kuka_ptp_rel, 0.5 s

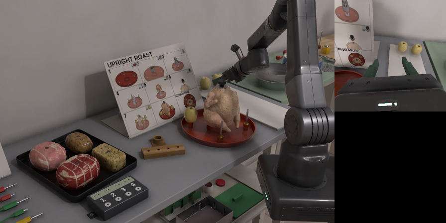R joints 78 36 93 90 25 59, 266 -546 133, 55 -61 -57, -65 -74 17, 67. Torso joints 502. Camera 485 1054 763, 0 -89 -45, -100 -2 2

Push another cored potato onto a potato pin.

PTP_REL {A1 -4.30, A2 5.64, A3 -7.47, A4 32.71, A5 -21.59, A6 -12.99}
SET_torso({t1 1.2})
